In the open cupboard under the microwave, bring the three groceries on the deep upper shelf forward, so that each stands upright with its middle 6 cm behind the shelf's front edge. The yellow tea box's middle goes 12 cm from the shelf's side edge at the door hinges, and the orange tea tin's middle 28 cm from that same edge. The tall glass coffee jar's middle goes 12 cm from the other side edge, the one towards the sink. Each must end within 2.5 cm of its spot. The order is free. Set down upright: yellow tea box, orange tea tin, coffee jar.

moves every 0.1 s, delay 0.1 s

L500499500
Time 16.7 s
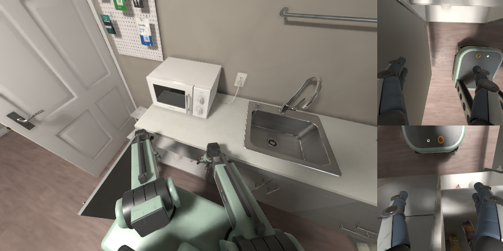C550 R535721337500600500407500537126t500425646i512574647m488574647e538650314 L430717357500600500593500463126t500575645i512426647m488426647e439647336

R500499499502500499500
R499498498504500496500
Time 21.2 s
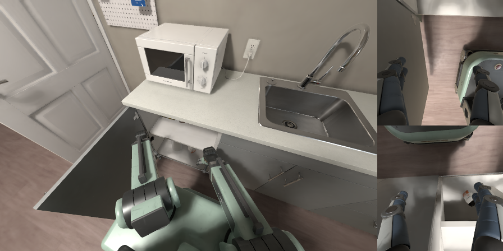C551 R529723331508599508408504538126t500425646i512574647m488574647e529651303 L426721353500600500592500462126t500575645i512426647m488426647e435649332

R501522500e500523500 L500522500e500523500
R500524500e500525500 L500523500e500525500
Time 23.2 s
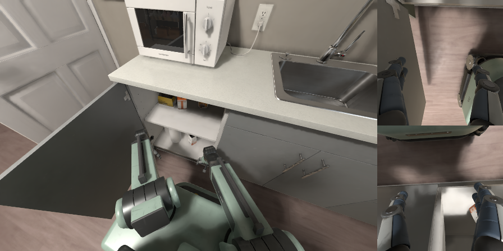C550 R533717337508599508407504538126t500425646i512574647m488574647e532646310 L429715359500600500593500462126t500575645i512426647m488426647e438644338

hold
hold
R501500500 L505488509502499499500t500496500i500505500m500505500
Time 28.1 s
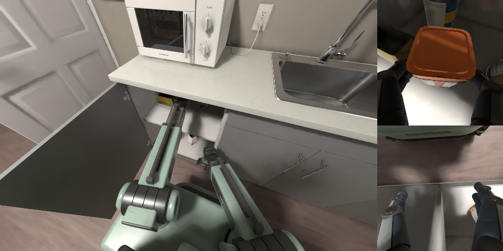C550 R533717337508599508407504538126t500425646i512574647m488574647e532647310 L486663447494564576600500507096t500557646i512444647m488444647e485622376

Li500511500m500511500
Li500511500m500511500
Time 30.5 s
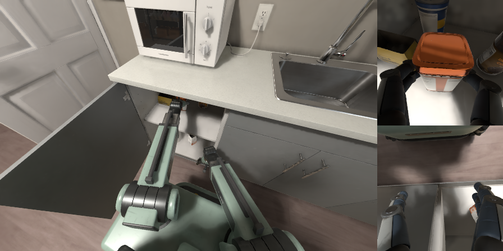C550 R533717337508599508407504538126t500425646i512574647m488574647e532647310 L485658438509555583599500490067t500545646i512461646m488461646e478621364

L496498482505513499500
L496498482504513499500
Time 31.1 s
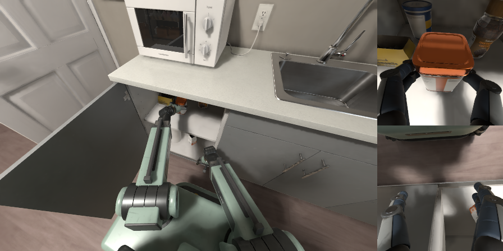C550 R533717337508599508407504538126t500425646i512574647m488574647e532647310 L483657428530549582594500465067t500545646i512461646m488461646e467624354

L495498471500523500500
L495498470500523500500
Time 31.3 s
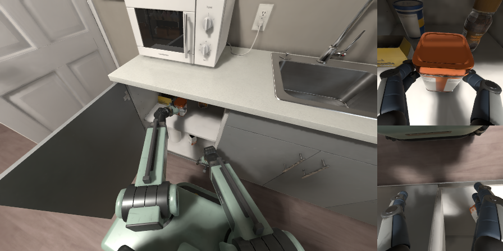C550 R533717337508599508407504538126t500425646i512574647m488574647e532647310 L482657423540549577589500454067t500545646i512461646m488461646e462624351

L495498470501523499500
L495498469500523499500
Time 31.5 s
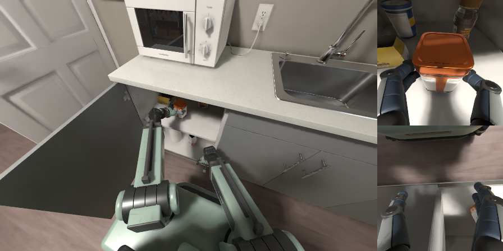C550 R533717337508599508407504538126t500425646i512574647m488574647e532647310 L482657418550549571582500442067t500545646i512461646m488461646e456624350

L495498470500523500500
L495498472500522500500
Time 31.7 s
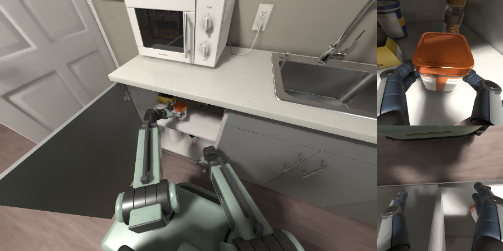C550 R533717337508599508407504538126t500425646i512574647m488574647e532647310 L481657412560548564573500432067t500545646i512461646m488461646e451624349

L496500476500519500500
L497505482500514500500
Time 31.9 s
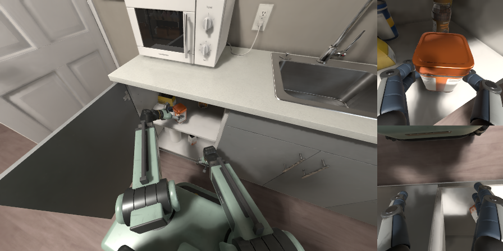C550 R533717337508599508407504538126t500425646i512574647m488574647e532647310 L480657407567548556564500423067t500545646i512461646m488461646e447624349

L498511489500509500500
L499512494
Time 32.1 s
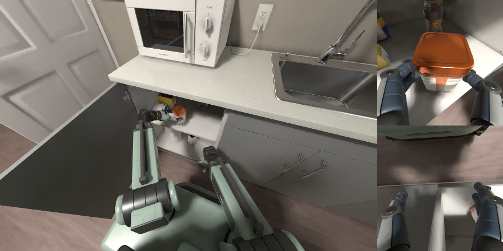C550 R533717337508599508407504538126t500425646i512574647m488574647e532647310 L480658404572548550557500418067t500545646i512461646m488461646e444625350

L500511498
hold
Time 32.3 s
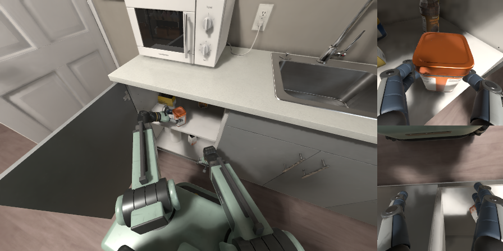C550 R533717337508599508407504538126t500425646i512574647m488574647e532647310 L480660403573548549555500417067t500545646i512461646m488461646e443627350

hold
hold
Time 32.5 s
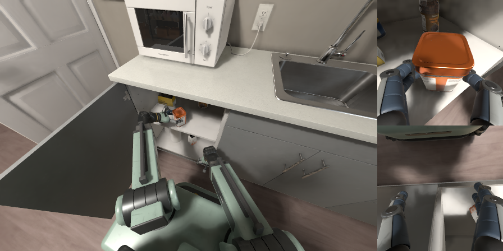C550 R533717337508599508407504538126t500425646i512574647m488574647e532647310 L480661403573548549555500417067t500545646i512461646m488461646e443628350

L499499499t500479497i500517498m500517498
L498498499t500493500i500506500m500506500
L498497499t500501500i500499500m500499500
L499496499t500503500i500497500m500497500
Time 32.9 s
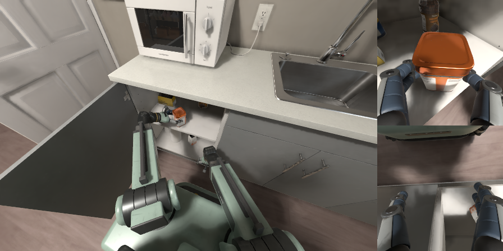C550 R533717338508599508407504538126t500425646i512574647m488574647e532647310 L479661403573548548555500417069t500546646i512460647m488460647e442628350

L502489501t500504500i500495500m500495500
L505481503500500499500t500516500i500480500m500480500
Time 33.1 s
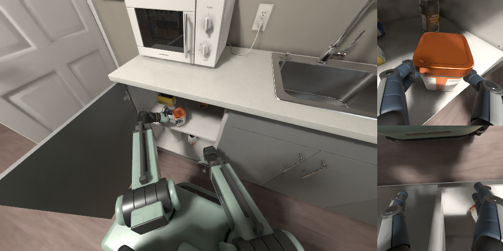C550 R533717337508599508407504538126t500425646i512574647m488574647e532647310 L479661403573548548555500417072t500548646i512459647m488459647e442627350

L511470507501501499500t500527499i500471499m500471499
L516462510501501498500t500522500i500474500m500475500
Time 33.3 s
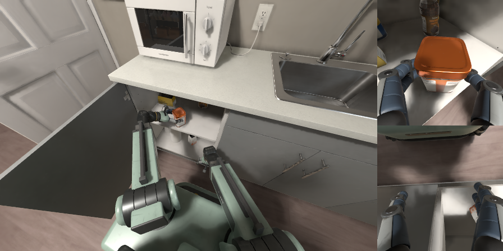C550 R533717338508599508407504538126t500425646i512574647m488574647e532647310 L480657404573548548555500417092t500557646i512448647m488447647e443624351

L524456517502502498500t500511499i500485499m500485499
L530457524502503497500t500503500
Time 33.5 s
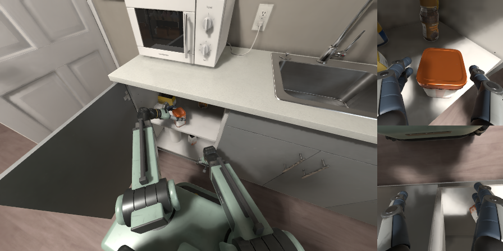C550 R533717338508599508407504538126t500425646i512574647m488574647e532647310 L482652405574547548555500416122t500572646i512432647m488432647e444621352

L534469536502505497500
L535484545502507497500
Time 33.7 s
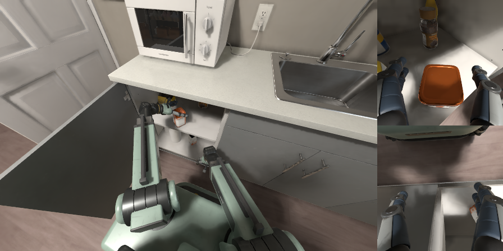C550 R533717338508599508407504538126t500425646i512574647m488574647e532647310 L488643410576545547553500415126t500574646i512427647m488427646e449614359

L533500553501508498500
L531510556500508500500
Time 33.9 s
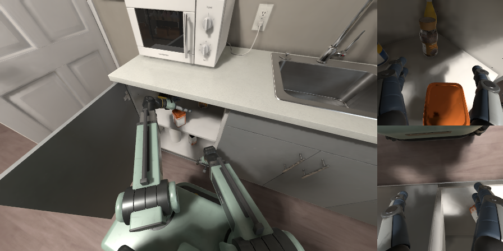C550 R533717338508599508407504538126t500425646i512574647m488574647e532647310 L493641416578544545550500414126t500575646i512427647m488427646e450614364

L530516556499508501500
L529517553499508502500
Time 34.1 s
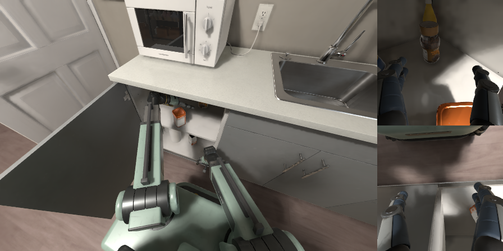C550 R533717337508599508407504538126t500425646i512574647m488574647e532647310 L498642425580544541546500411126t500575646i512427647m488427646e453615375

L527515544499507502500
L523512534500505502500
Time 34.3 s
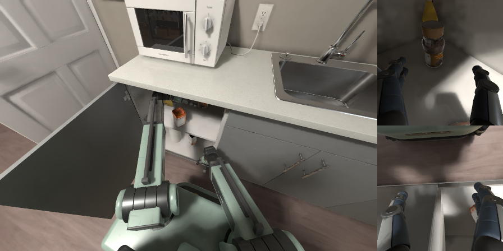C550 R533717337508599508407504538126t500425646i512574647m488574647e532647310 L503645434582545537541500409126t500575646i512427647m488427646e456617387

L515507520500503502500
L507503510
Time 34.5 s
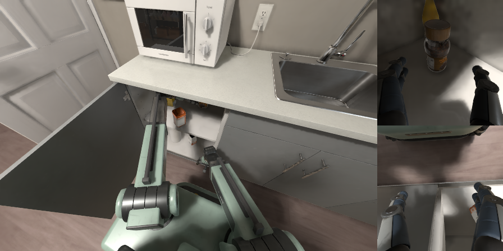C550 R533717337508599508407504538126t500425646i512574647m488574647e532647310 L508648441582546533538500407126t500575646i512427647m488427646e459619396

hold
L501499500
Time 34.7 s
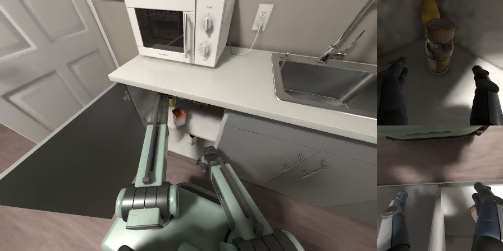C550 R533717337508599508407504538126t500425646i512574647m488574647e532647310 L509649443582547532537500407126t500575646i512427647m488427646e461619399

hold
hold
L514505509499503502500t500488500i500512500m500512500
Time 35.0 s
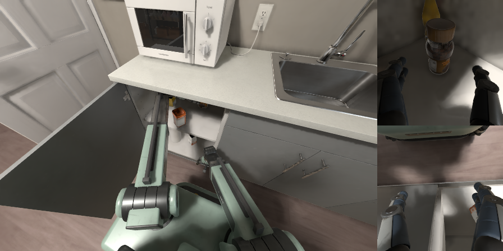C550 R533717337508599508407504538126t500425646i512574647m488574647e532647310 L510649443582547532537500407126t500575646i512427647m488427646e461619399

L528510517498506504500
L541514521498507506500t500490500i500511500m500511500
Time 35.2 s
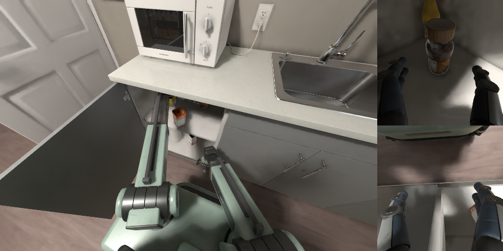C550 R533717337508599508407504538126t500425646i512574647m488574647e532647310 L510649444582547532536500407125t500572646i512430647m488430647e462619399

L543514518498505506500t500494499i500504499
L538511513499503505500t500502500i500501500
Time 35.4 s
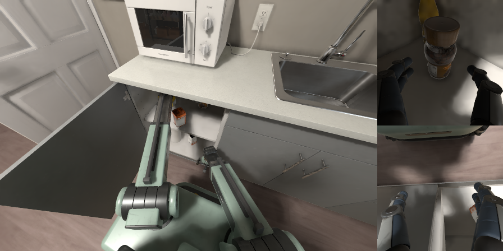C550 R533717337508599508407504538126t500425646i512574647m488574647e532647310 L517652448582550527532500405107t500563646i512439647m488439647e467620406

L529508509499502503500t500493502i500508501m500509501
L517504505t500499500i500501500m500501500
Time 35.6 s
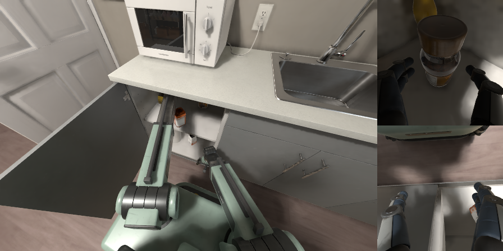C550 R533717337508599508407504538126t500425646i512574647m488574647e532647310 L524654450581553525529500404104t500561646i512441647m488440647e474621410

L508501502500500501500t500497500i500503500m500502500
Lt500489500i500509500m500508500
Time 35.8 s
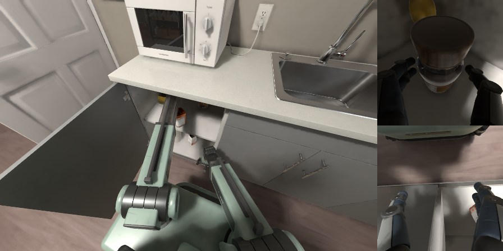C550 R533717337508599508407504538126t500425646i512574647m488574647e532647310 L528656451580554524529500404097t500559647i512444647m488444647e477621412

Lt500500499i500498500m500498500
L500499500
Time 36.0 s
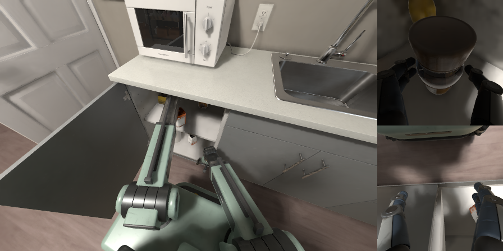C550 R533717337508599508407504538126t500425646i512574647m488574647e532647310 L528656451580555524529500404094t500557647i512446647m488445647e478621412

Lm500494499
Lt500490499i500510499m500510499
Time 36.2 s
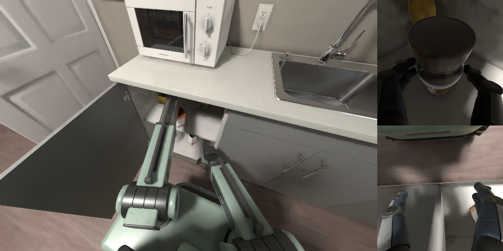C550 R533717337508599508407504538126t500425646i512574647m488574647e532647310 L528656451580555524529500404095t500556646i512444647m488444647e478621412

Lt500487500i500510500m500510500
Lt500488500i500511500m500512500
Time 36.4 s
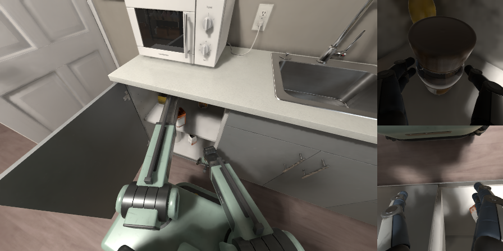C550 R533717337508599508407504538126t500425646i512574647m488574647e532647310 L528656451580555524529500404095t500556646i512445647m488444647e478621412

Lt500494500i500512500m500512500
Lt500509500i500511500m500511500
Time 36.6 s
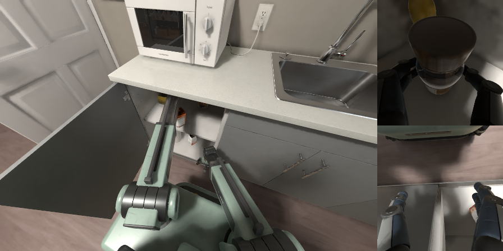C550 R533717337508599508407504538126t500425646i512574647m488574647e532647310 L528656451580555524529500404076t500547646i512453647m488454647e478621412

Lt500499500i500505500m500504500
Lt500485499i500510499m500508499
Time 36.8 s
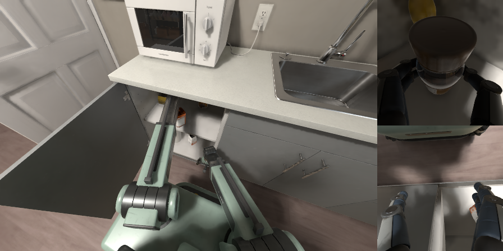C550 R533717337508599508407504538126t500425646i512574647m488574647e532647310 L528656452580555524529500404075t500549646i512456647m488458647e478621412

Lt500473497i500517497m500515497
Lt500476498m500516498
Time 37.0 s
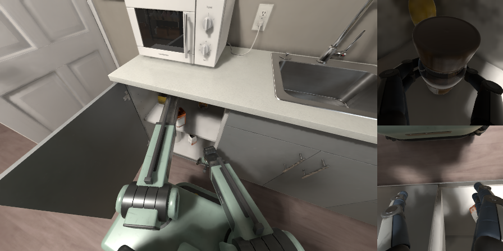C550 R533717337508599508407504538126t500425646i512574647m488574647e532647310 L528656451580555524529500404073t500549646i512458647m488460647e478621412

Lt500471495i500525495m500523495
L500497500m500523496
L500494499
L499489497
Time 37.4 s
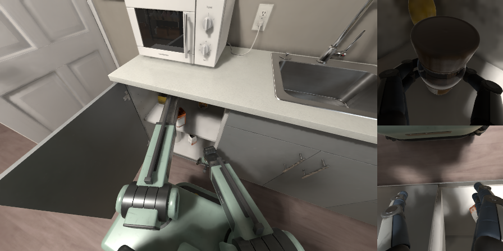C550 R533717337508599508407504538126t500425646i512574647m488574647e532647310 L528656451580555524529500404071t500547646i512459647m488460646e478621412

L499484496
L499483497
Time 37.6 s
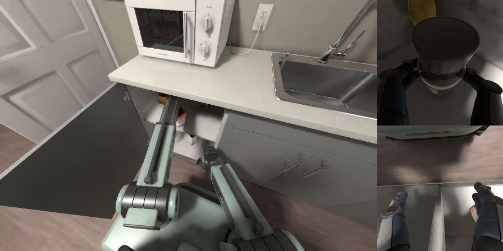C550 R533717337508599508407504538126t500425646i512574647m488574647e532647310 L528655451580555524529500404070t500547646i512459647m488460646e478620411

L499488498
L499491499
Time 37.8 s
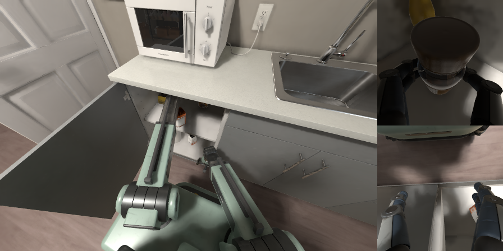C550 R533717337508599508407504538126t500425646i512574647m488574647e532647310 L528652450580555524529500404071t500547646i512459647m488460646e478618410

hold
hold
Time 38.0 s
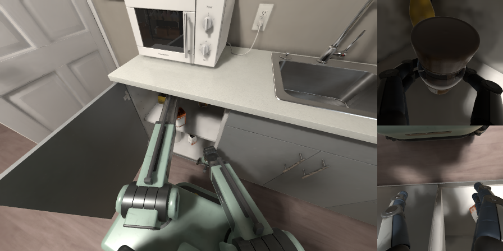C550 R533717337508599508407504538126t500425646i512574647m488574647e532647310 L528652450580555524529500404071t500547646i512459647m488460646e478617410

hold
hold
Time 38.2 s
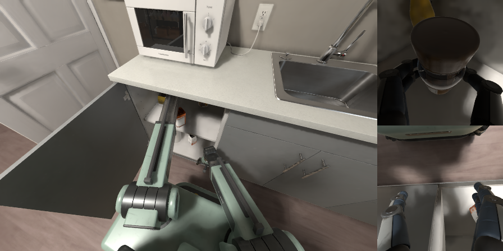C550 R533717337508599508407504538126t500425646i512574647m488574647e532647310 L528651450580555524529500404071t500547646i512459647m488460646e478617410

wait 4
L498497488
L496497476
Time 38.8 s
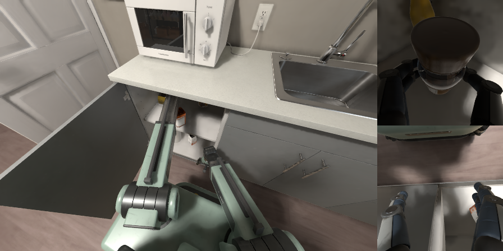C550 R533717337508599508407504538126t500425646i512574647m488574647e532647310 L528651450580555524529500404071t500547646i512459647m488460646e478617410

L494497459
L493497448
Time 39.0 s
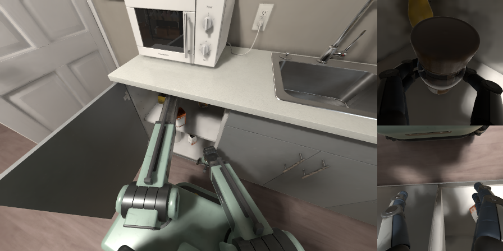C550 R533717337508599508407504538126t500425646i512574647m488574647e532647309 L528651447580555524529500404071t500547646i512459647m488460646e477617407

L492497439500501500500
L492496435
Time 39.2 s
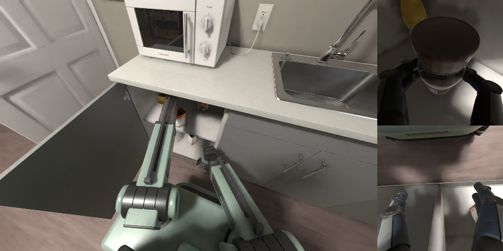C550 R533717337508599508407504538126t500425646i512574647m488574647e532647310 L526651439580555525529500404071t500547646i512459647m488460646e476617399

L492496434499502500500
L492495433499503500500
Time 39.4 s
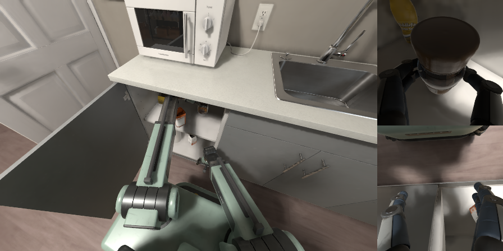C550 R533717337508599508407504538126t500425646i512574647m488574647e532647310 L525651428580555524529501404071t500547646i512459647m488460646e475617388

L492496434499504500500
L492496434500504500500
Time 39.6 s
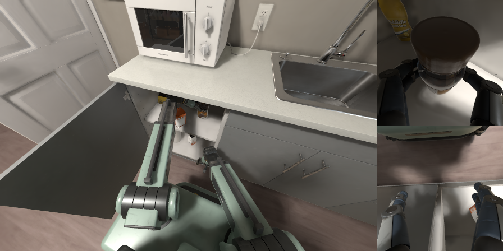C550 R533717337508599508407504538126t500425646i512574647m488574647e532647310 L524651417580555523528500404071t500547646i512459647m488460646e474617378

L493497439500504500500
L494499446500504500500
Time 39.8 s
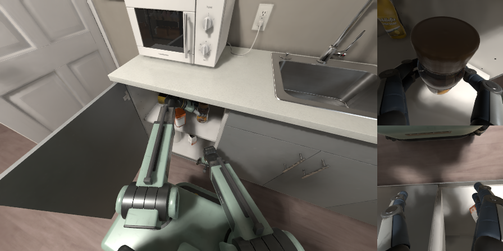C550 R533717337508599508407504538126t500425646i512574647m488574647e532647310 L522651406581555521525500403071t500547646i512459647m488460646e472616368

L496504461
L497509476
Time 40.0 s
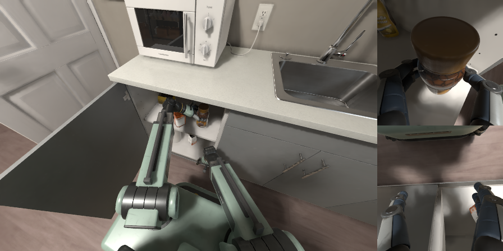C550 R533717337508599508407504538126t500425646i512574647m488574647e532647310 L521651396581555520523500403071t500547646i512459647m488460646e471616359

L498511489
L499509496
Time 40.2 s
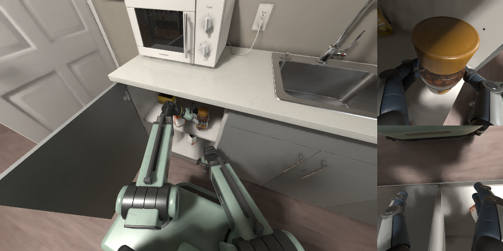C550 R533717337508599508407504538126t500425646i512574647m488574647e532647310 L521653391581555519522500403071t500547646i512459647m488460646e470618354

hold
L500501499
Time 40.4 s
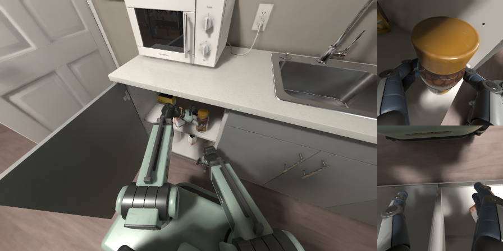C550 R533717337508599508407504538126t500425646i512574647m488574647e532647310 L521655390581555519522500402071t500547646i512459647m488460646e470619353

hold
hold
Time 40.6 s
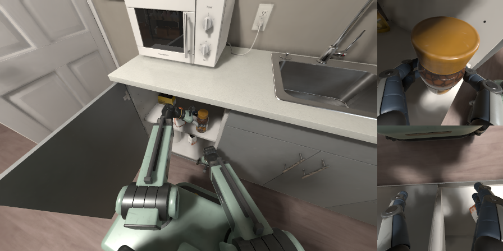C550 R533717337508599508407504538126t500425646i512574647m488574647e532647310 L521656390581555519522500402071t500547646i512459647m488460646e470620353

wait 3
L499498500
hold
hold
L499499499t500486499i500513499m500512499
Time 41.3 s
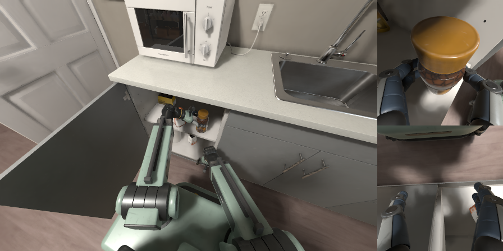C550 R533717337508599508407504538126t500425646i512574647m488574647e532647310 L520656390581555518522500402071t500547645i512459647m488460646e470620353

L499498499t500501500i500501500m500501500
L498497498t500502500i500498500m500498500
L497496498t500504500i500496500m500496500
